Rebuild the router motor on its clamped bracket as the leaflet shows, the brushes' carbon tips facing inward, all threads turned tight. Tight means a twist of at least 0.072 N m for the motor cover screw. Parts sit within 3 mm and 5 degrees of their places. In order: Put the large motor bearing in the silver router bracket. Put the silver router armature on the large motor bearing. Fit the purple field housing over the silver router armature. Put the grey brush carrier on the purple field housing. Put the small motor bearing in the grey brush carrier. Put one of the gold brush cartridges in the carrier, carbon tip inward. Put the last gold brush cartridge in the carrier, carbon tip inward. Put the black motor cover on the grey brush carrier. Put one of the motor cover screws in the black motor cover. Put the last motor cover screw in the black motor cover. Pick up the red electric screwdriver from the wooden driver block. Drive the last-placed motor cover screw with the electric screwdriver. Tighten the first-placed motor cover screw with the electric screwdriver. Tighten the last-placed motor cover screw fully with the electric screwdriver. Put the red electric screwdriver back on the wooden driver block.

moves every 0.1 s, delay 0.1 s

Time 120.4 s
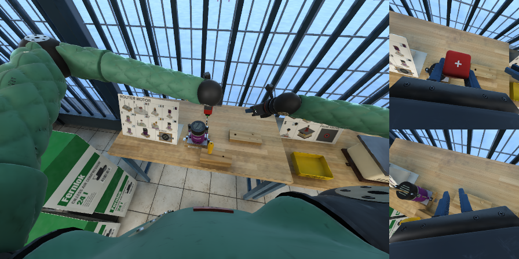C552 R574624380474574561592500539023e690562274 L520609377511574566599500484042e390544352 E492552

L499507498
L500505499
L500505498
hold
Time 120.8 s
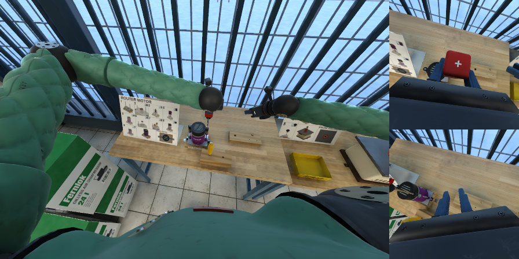C552 R574627380474574562592500539023e690563275 L521614377511574566599500484041e392548353 E492552

hold
L499504500499501500500
hold
L498504499
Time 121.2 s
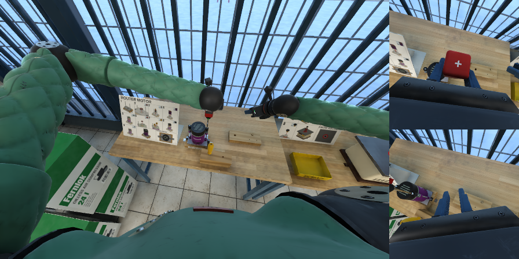C552 R574627380473574562592500539023e690563275 L521614378511574566599500484042e392548353 E492552

hold
L499505499
hold
hold
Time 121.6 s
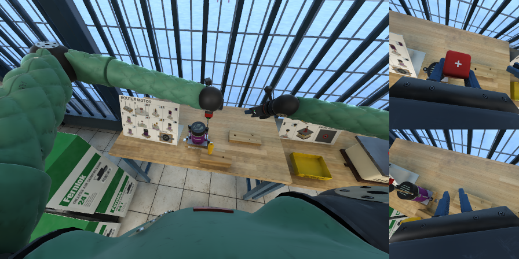C552 R574627380474574562592500539023e690563275 L521614378511574566599500483042e392548353 E492552

hold
hold
hold
hold
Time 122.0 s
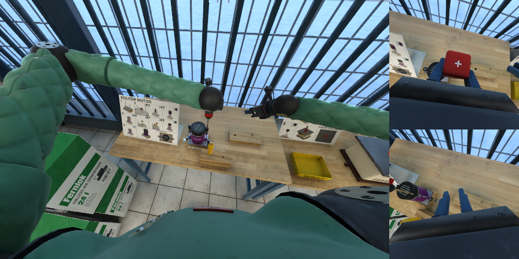C552 R574627380474574562592500539023e690563275 L521614378511574566599500483042e392548353 E492552

L499505499
hold
hold
hold
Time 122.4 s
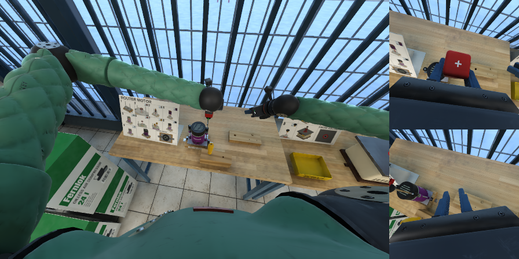C552 R574626380474574562592500539023e690563275 L521615378511574566599500483042e392548353 E492552

hold
hold
L498505499
hold
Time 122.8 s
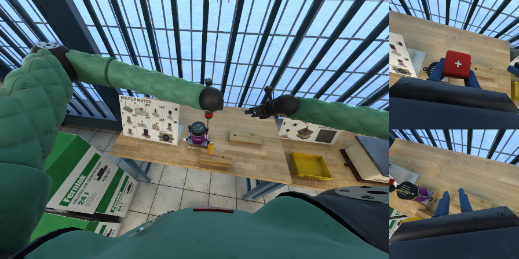C552 R574627380474574562592500539023e690563275 L521615378511574566599500483042e392548353 E492552

hold
hold
hold
hold
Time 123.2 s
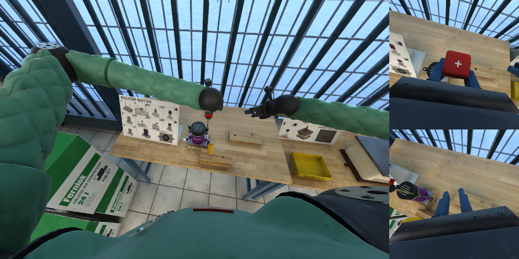C552 R574627380474574562592500539023e690563275 L521615378511574566599500483042e392549353 E492552

hold
hold
hold
hold
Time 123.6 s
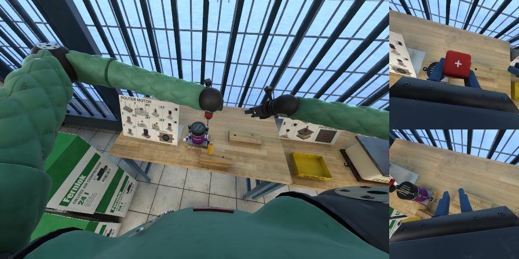C552 R574627380474574562592500539023e690563275 L521615378511574566599500484042e392549353 E492552

hold
hold
hold
hold
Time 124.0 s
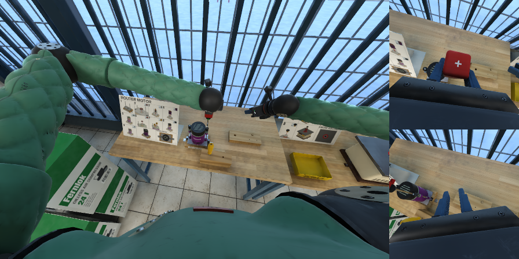C552 R574626380474574562592500539023e690563275 L521615378511574566599500484042e392549353 E492552

hold
L499503498
hold
hold
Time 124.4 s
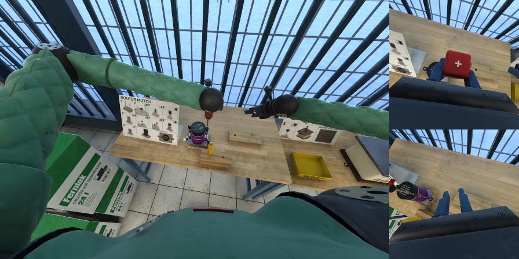C552 R574626380474574562592500539023e690563275 L521615378510574566599500485042e392549353 E492552

hold
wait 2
L499501499500497500500
L498499499500493500500
L499496499499494500500
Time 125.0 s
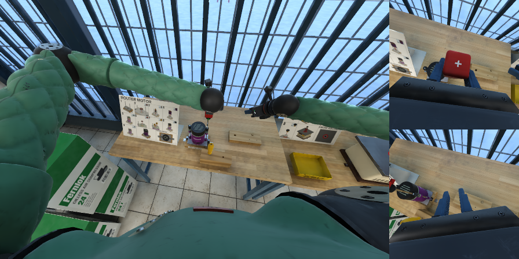C552 R574626380474574561592500539023e690563275 L521615378508574567599500488042e393549353 E492552

L498492499
L494487498
L487484499501501500500
L474486502501503500500e474490490
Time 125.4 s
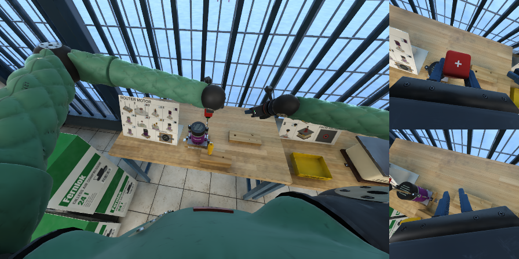C552 R574626380473574561592500539023e690563274 L519612377505575566600500492042e393549353 E492552

Re499507503 L462490504500503500500e461491483
L455495506500503500500e456494479
L455499506500504500500e455500476
L463498506e462500479
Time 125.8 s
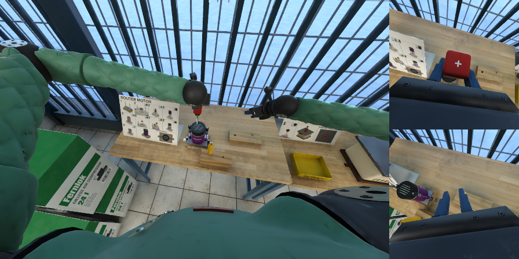C552 R574627380474574561592500539023e690564274 L503610380509574566599500487042e377545346 E492552

L473505502500502500500e475504485
L486506501e489505493
L495507500500501500500e496505498
L499509498
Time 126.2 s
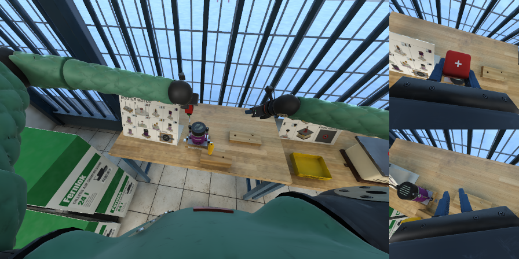C552 R575626380474574562592500539023e691562274 L494612382511575566599500484042e365545339 E492552

L499505499
L499505498
L498505498
hold
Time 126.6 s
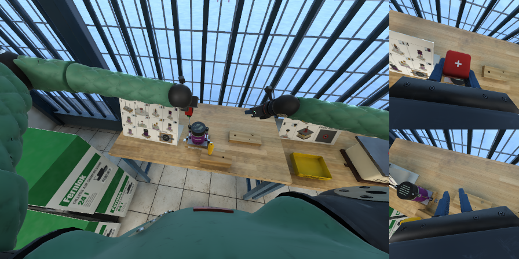C552 R575627380474574561592500539023e691563274 L494615382511574566599500484042e365548339 E492552

L499504498
hold
hold
hold
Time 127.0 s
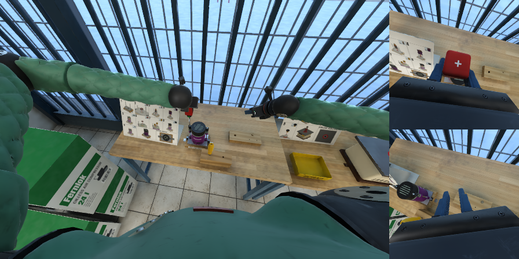C552 R575627380474574562592500539023e691563275 L494615382511574567599500484042e365548339 E492552

L499504499
hold
hold
hold
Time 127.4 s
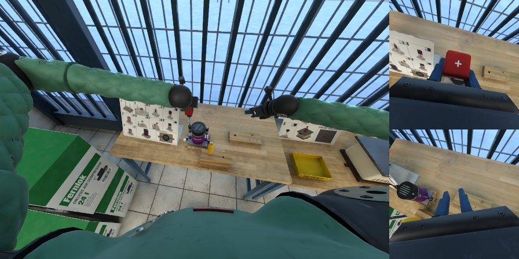C552 R575627380474574562592500539023e690563275 L494615382511574566599500484042e365548339 E492552

hold
hold
hold
hold
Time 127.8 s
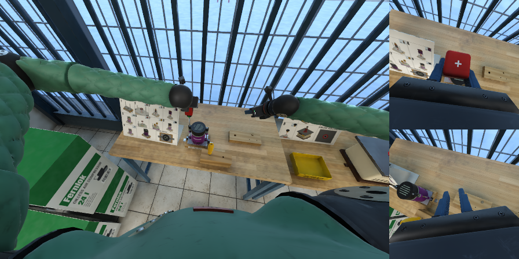C552 R575627380474574562592500539023e690563275 L494615382510574566599500485042e365548340 E492552

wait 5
L499501498500497500500
L499499499500493500500
L499495499500494500500
L499491499e505494503
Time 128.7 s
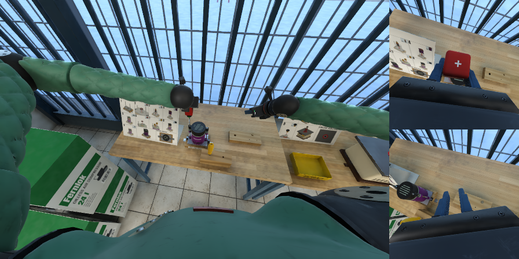C552 R575627380474574561592500539023e691563275 L494615382506574567599500490042e367549341 E492552

L500483497
L503477494
L512473487500501500500
L522470480e522486512
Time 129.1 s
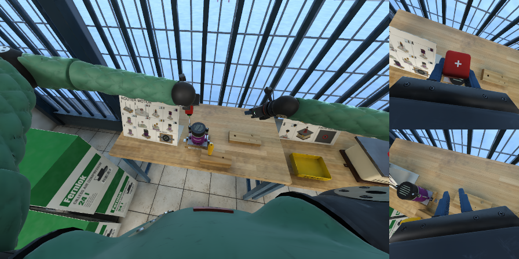C552 R575628380474574561592500539023e690563274 L494612382505574567600500492042e368546340 E492552

L533475473500501500500e535486518
L540483468500501500500e542491521
L544490466e549497523
L543499465500502500500e549505522
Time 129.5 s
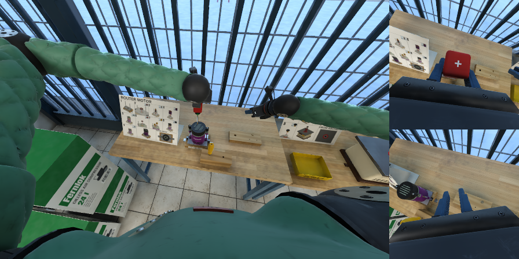C552 R575626380474574562592500539023e691562274 L508599371506574567600500491042e381538348 E492552

L542505465e551510521
L540511465e553514519
L539520466500501499500e556519515
L537526468500502500500
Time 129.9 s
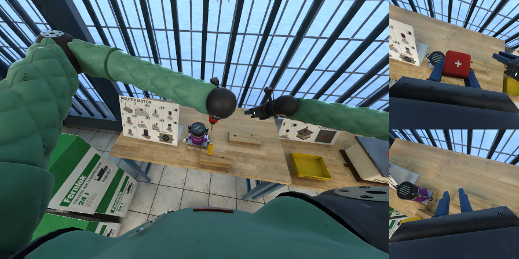C552 R574627380474574562592500539023e690564274 L526603357507574566599500489042e403543356 E492552

L532531473
L528538476
L520545482500501499500e533533502
L514547486e524532500
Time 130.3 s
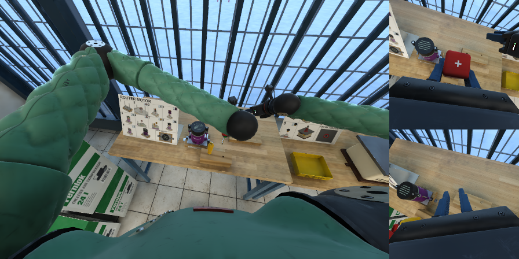C552 R574625380474574562592500539023e690563274 L540616346508574566599501487042e423552360 E492552

L506542491500501500500e514527499
L502535494e508522499
L500525498
L499518498
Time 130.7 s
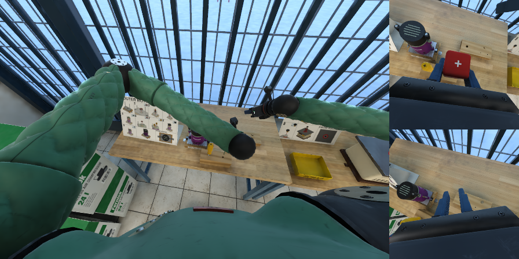C552 R574627380474574562592500539023e689564275 L544636342509574566599500486042e431564360 E492552

L499513498
L499509499
L499504499
hold
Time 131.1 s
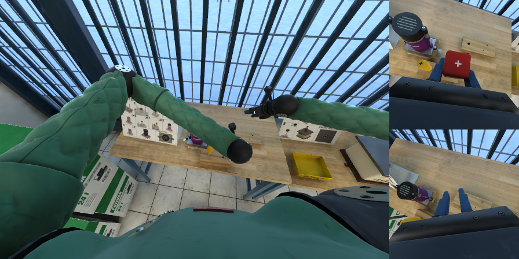C552 R574627380474574562592500539023e690564275 L545643342509574566599500486042e431569360 E492552

hold
L499507498
L499518498e503510499
L499524498e504514498
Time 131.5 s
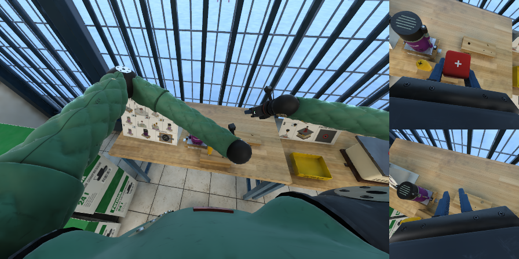C552 R574627380474574562592500539023e690564275 L545645342509574566599500486042e431570360 E492552

L499525499e503516497
L500520499e502513498
L499514498e502510498
L499505498e501505499
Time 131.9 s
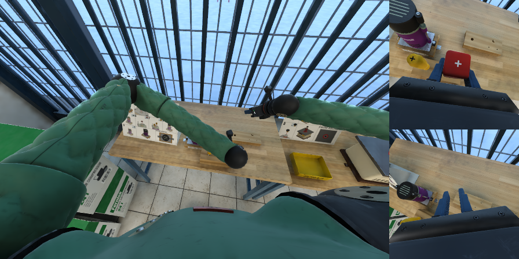C552 R574626380474574562592500539023e690564275 L545656342509575566599500486042e433576359 E492552

Le501500500
hold
hold
L499499499500500500522
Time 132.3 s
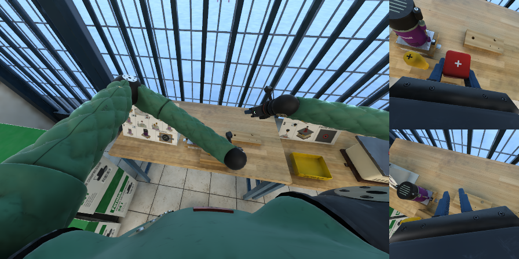C552 R574627380474574562592500539023e690564275 L545658342509574566599500486042e433577358 E492552

hold
hold
hold
hold
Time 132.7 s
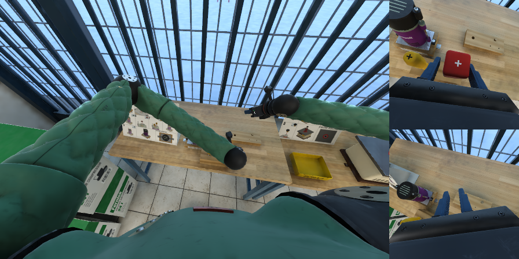C552 R574626380474574562592500539023e690564275 L545658342509575566599500486064e433577358 E492552

hold
L499498497
L498495492
L497491485
L496486476
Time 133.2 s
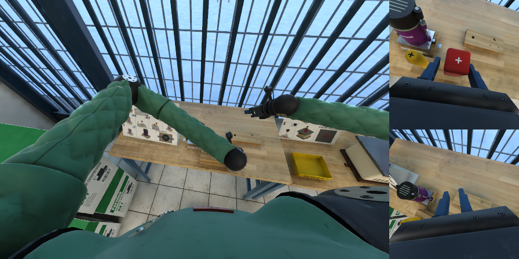C552 R574627380474574561592500539023e690564275 L544657340509575566599500486064e433577358 E492552

L496482469e517485503
L495475467e522470506
L496468468e524459507
L495467466e526461504
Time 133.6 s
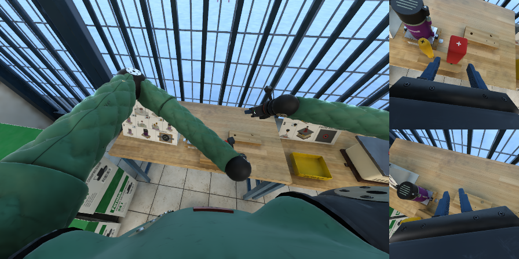C552 R574626380474574562592500539023e690563275 L543648328509574566599500486064e439571360 E492552

L494469464e524474501
L494473465e521483500
L495480470e525476499
L496488479e519478500
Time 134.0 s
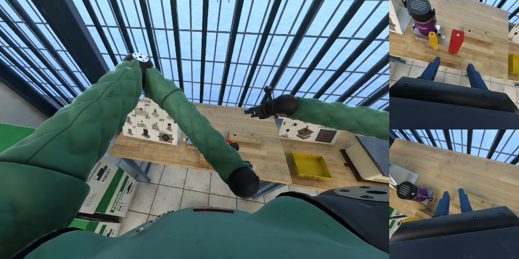C552 R574626380474574562592500539023e689564275 L540636313509574566599500486064e449559361 E492552

L498494486e511492499
L498498493
hold
hold
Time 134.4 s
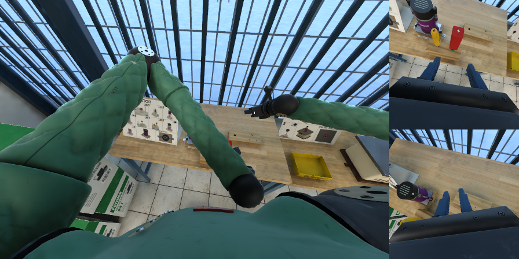C552 R574627380474574562592500539023e689564275 L540634309509575566599500486064e455554360 E492552

hold
hold
hold
hold
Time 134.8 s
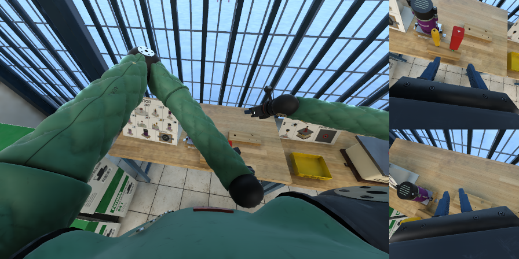C552 R574626380474574562592500539023e689564275 L540634309509575566599500486064e456554360 E492552

hold
hold
hold
hold
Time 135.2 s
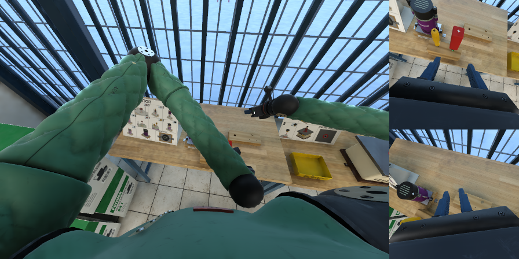C552 R574627380474574562592500539023e689564275 L540634309509575566599500486064e455554360 E492552

hold
hold
hold
hold
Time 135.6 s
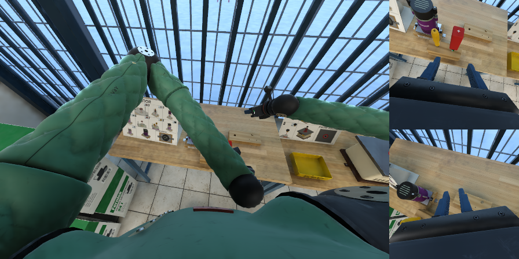C552 R574627380474574562592500539023e689564275 L540634309509575566599500486064e456554360 E492552

done
